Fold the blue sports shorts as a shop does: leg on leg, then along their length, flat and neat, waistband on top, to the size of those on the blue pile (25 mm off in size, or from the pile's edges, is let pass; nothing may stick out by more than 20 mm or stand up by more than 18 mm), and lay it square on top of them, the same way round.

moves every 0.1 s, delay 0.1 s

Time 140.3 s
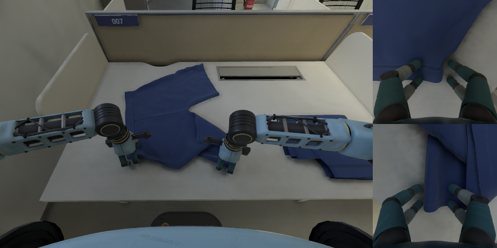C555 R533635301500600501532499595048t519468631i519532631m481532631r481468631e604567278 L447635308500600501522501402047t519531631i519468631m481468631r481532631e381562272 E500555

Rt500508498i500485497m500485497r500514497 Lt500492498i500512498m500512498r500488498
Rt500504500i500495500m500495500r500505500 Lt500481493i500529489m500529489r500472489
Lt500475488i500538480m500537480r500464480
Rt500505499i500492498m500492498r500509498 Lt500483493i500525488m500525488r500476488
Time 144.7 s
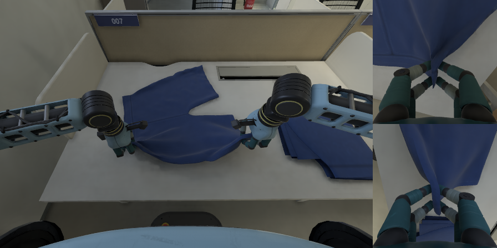C555 R549608310498599513488487598000t519491629i519507628m481508629r481493629e616554265 L446621309497600508527508404001t518509629i519491628m481492628r481508629e379558270 E500555

R503474514504492500500 L498487504502498500500
R501475515504493501500 L498487505
R499476516504495501500 L498488507
R497477517 L497488508
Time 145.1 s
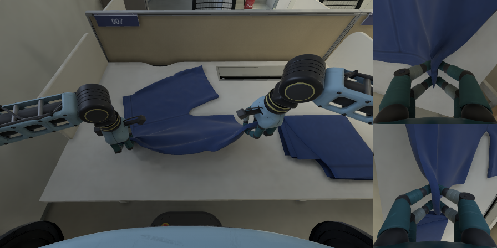C555 R549599315496599517479483596000t519491629i519507628m481508629r481493629e616551265 L445617311497599510529510405001t518509629i519491628m481492628r481508629e379557270 E500555

R495477518503498500500 L497489509
R494478518503498500500 L496488509
R494478519503498501500 L497488509
R494479519503498501500 L496488509
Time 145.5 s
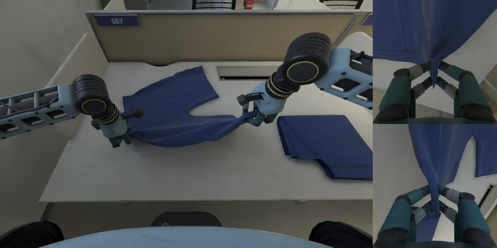C555 R548592321495598520476480595000t519491629i519507628m481508629r481493629e614549268 L444613314497600509529510405001t518509629i519491628m481492628r481508629e379556270 E500555

R494479519503498501500 L497489509500500500500
R494478519503498501500 L497489509
R494478518503498501500 L496489510
R494478518503498501500 L496489510
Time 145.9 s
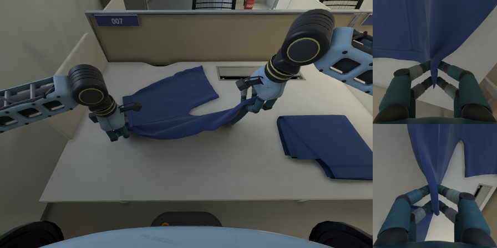C555 R546585328494597522475477594000t519491629i519507628m481508629r481493629e611547273 L443610318497600509529510405001t518509629i519491628m481492628r481508629e380555271 E500555

R494479519504498501500 L496489509500500500500
R493480520 L497489510
R493482521503499500500e488491513 L497490510499500500500e502493505
R493484522 L496491511e504495506
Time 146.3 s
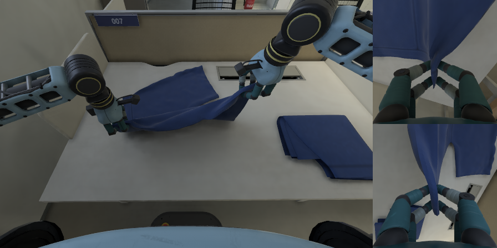C555 R544578335492597525473474593000t519491629i519507628m481508629r481493629e608545277 L442606321497600509529509405001t518509629i519491628m481492628r481508629e380554272 E500555

R492486523502500500500 L495493512498500499500e504496506
R492487524502500500500 L495494512
R492490525 L496495513498500499500
R492490526502500501500 L496494513
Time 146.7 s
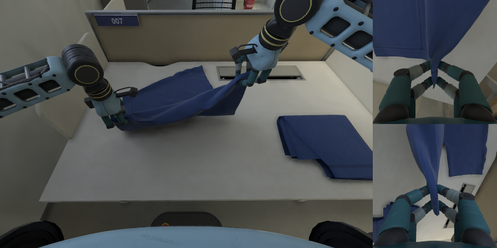C555 R541574343492596526473473592000t519491629i519507628m481508629r481493629e603542281 L440604326498600507528507404001t518509629i519491628m481492628r481508629e381552274 E500555

R491490526502500501500 L496494513498500499500
R491490526 L495494513498500499500
R491490525502500500500 L495495513
R492491526502500500500 L495495513498500500500
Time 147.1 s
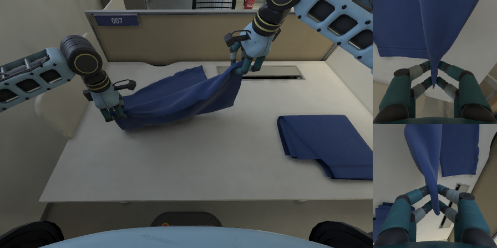C555 R539571352492596527473472592000t519491629i519507628m481508629r481493629e597541286 L439602330499600504528504404001t518509629i519491628m481493628r481508629e383552276 E500555

R492491526 L496495513498500500500
R492491526502500500500 L496494513498500499500
R492491524 L496495512
R494493516502500500500 L497496508499500500500
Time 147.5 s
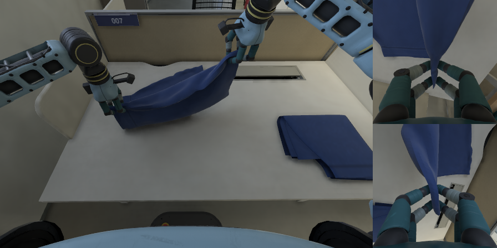C555 R536568361492596528473471592000t519491629i519507628m481508629r481493629e590539291 L438601335500600501528501404001t518509629i519491628m481493628r481508629e385551278 E500555

hold
L500498500500500500500
hold
R501499499501500501500
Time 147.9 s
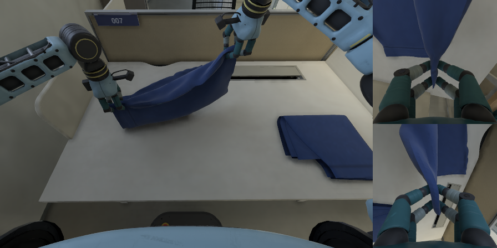C555 R535567364492595529473470591000t519491629i519507628m481508629r481493629e587538293 L437600336500600500528500404001t518509629i519491628m481493628r481508629e386551279 E500555

hold
hold
hold
hold
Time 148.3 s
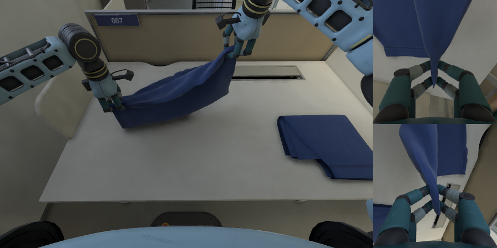C555 R535567365491595530473469591000t519491629i519507628m481508629r481493629e587538293 L437600337500600501528501404001t518509629i519491628m481493628r481508629e386551279 E500555

hold
hold
hold
hold
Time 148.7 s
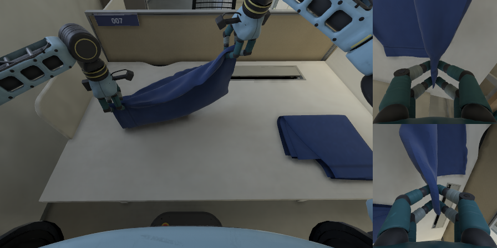C555 R535567365491595530473469591000t519491629i519507628m481508629r481493629e587538293 L437600337500600501528501404001t518509629i519491628m481493628r481508629e386551279 E500555

hold
hold
hold
hold
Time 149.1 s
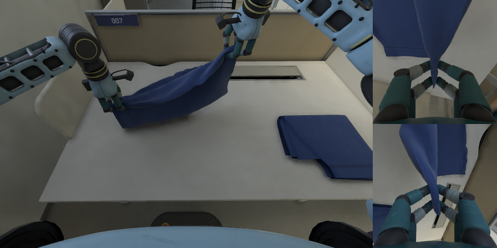C555 R535567365491595530473469591000t519491629i519507628m481508629r481493629e587538293 L437600336500600501528501404001t518509629i519491628m481493628r481508629e386551279 E500555

hold
hold
hold
hold
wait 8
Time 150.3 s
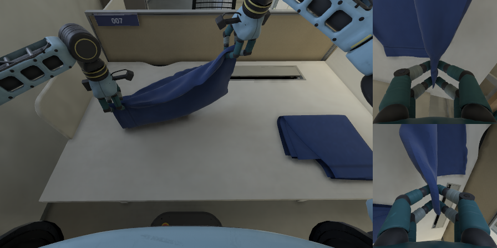C555 R535567365491595530473469591000t519491629i519507628m481508629r481493629e587538293 L437600337500600501528501404001t518509629i519491628m481492628r481508629e386551279 E500555

hold
hold
hold
hold
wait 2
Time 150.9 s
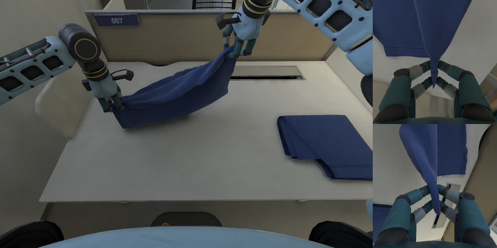C555 R535567365491595530473469591000t519491629i519507628m481508629r481493629e587538293 L437600337500600501528501404001t518509629i519492628m481492628r481508629e386551279 E500555

hold
hold
hold
hold
hold
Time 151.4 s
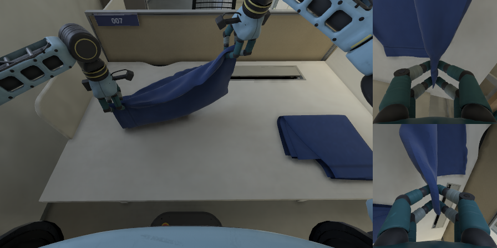C555 R535567365491595530473469591000t519491629i519507628m481508629r481493629e587538293 L437600337500600501528501404001t518509629i519492628m481493628r481507629e386551279 E500555

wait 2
R501499497 L501500498 B501500501
R502499496 L502500498 B502500502
R504499494 L503500497500501500500 B504499504
R506499491500501500500 L505499496 B506499505
R508499489500502500500 L506499494499502500500 B507499507
